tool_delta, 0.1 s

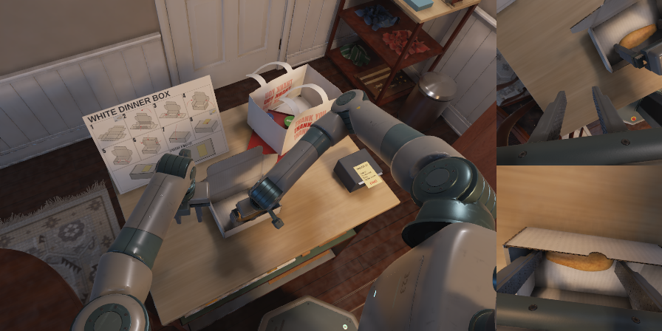R 54 1088 461, -11 97 22, -90 0 -44, 128. L -128 899 357, 0 100 0, 99 0 10, 46. Base. Camera 1106, 3 86 51, 100 -4 0

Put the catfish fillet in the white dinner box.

R500500498 L500500500 B500500500
